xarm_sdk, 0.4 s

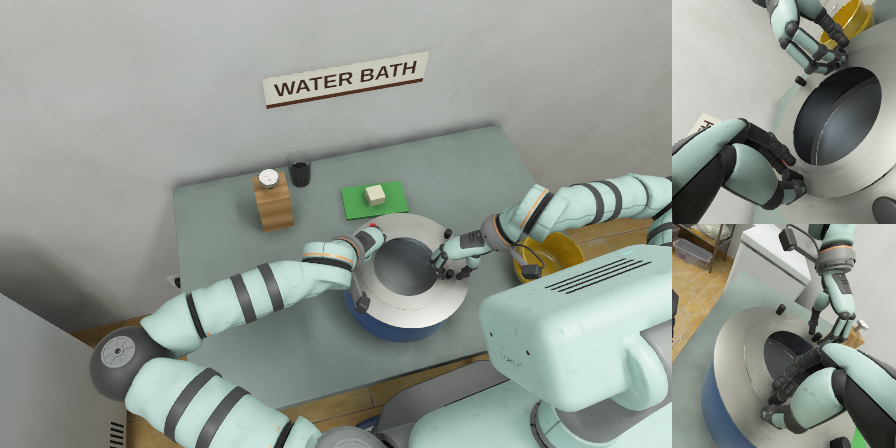R 340 -75 129, -15 6 -99, 49 87 -2, 18, tips 13 24 105, 18 54 105, 3 55 105. L 435 56 131, 24 -9 -97, -44 88 -19, 17, tips 13 -25 104, 18 -54 105, 3 -55 105. Base. Camera 93 252 870, 49 -19 -85, -34 -94 1
right.set_servo_cartesian([340.0, -75.5, 129.2, -178.6, -8.8, 150.2])
right.set_gripper_position(194)
right.move_thumb(12.8, 23.6, 104.6)
right.move_index(17.8, 54.3, 104.9)
right.move_middle(3.2, 55.0, 105.2)
left.set_servo_cartesian([434.9, 55.5, 130.5, -168.9, 9.7, -151.4])
left.set_gripper_position(181)
left.move_thumb(12.8, -24.6, 104.2)
left.move_index(18.0, -54.0, 104.8)
left.move_middle(3.3, -54.7, 105.3)
base.move(0.0, 0.0, 0.0)

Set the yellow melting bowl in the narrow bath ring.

right.set_servo_cartesian([339.5, -77.7, 144.8, -178.9, -7.9, 151.3])
right.set_gripper_position(179)
right.move_thumb(12.8, 24.6, 104.6)
right.move_index(17.9, 54.2, 105.0)
right.move_middle(3.2, 54.0, 105.1)
left.set_servo_cartesian([433.7, 52.7, 146.6, -169.1, 10.0, -152.4])
left.set_gripper_position(184)
left.move_thumb(12.9, -24.3, 104.3)
left.move_index(18.0, -53.5, 104.8)
left.move_middle(3.3, -55.1, 105.3)
